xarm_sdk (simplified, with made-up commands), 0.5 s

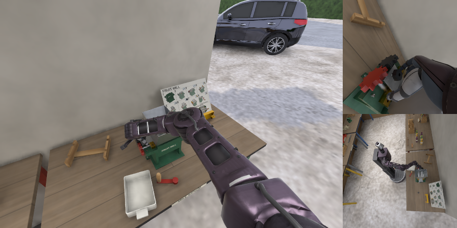R 644 -163 197, -3 -41 -91, 100 2 -4, 45, tips 13 0 105, 13 78 105, 5 37 62, -8 34 55, -18 33 50. Base. Head -29 38. Camera 127 -44 773, 68 -38 -62, -49 -87 0
arm.set_servo_cartesian([644.0, -162.8, 196.9, -177.3, 24.0, 92.3])
arm.set_gripper_position(472)
arm.move_thumb(12.6, 0.2, 104.6)
arm.move_index(13.1, 78.5, 105.3)
arm.move_middle(5.1, 36.6, 62.4)
arm.move_ring(-8.3, 34.0, 55.1)
arm.move_little(-18.3, 33.0, 49.8)
base.move(0.0, 0.0, 0.0)
head.move(-29.1, 38.5)

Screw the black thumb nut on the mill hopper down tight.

arm.set_servo_cartesian([621.5, -179.7, 196.5, -177.3, 24.0, 92.2])
arm.set_gripper_position(473)
arm.move_thumb(12.6, 0.3, 104.6)
arm.move_index(12.2, 78.2, 105.0)
arm.move_middle(5.1, 36.4, 61.8)
arm.move_ring(-8.3, 34.0, 55.2)
arm.move_little(-18.0, 33.3, 49.1)
